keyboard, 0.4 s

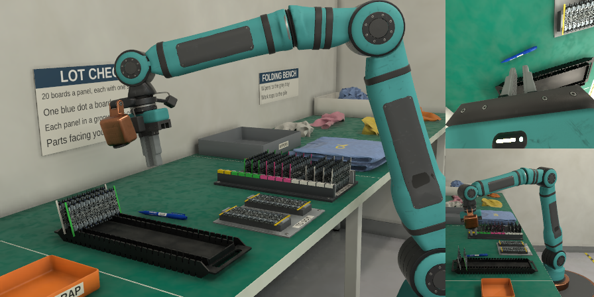R -172 270 1179, 15 98 -9, 83 -18 -53, 14. Camera 407, -1 20 98, 100 3 0

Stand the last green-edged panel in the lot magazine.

> a76 s61 k2 l2
